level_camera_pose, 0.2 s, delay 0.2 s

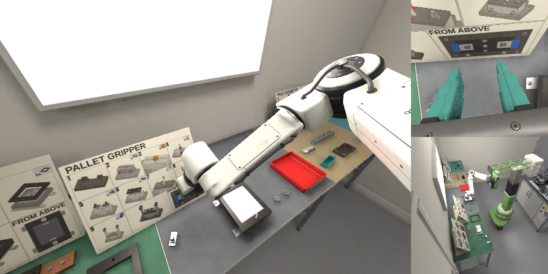R -57 487 339, -19 95 25, 79 0 62, 44. Base. Head -36 36. Camera 595, 0 58 81, 100 0 0
R486622335481595525579500562044 B500500500 E500500

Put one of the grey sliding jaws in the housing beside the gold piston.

B505491500
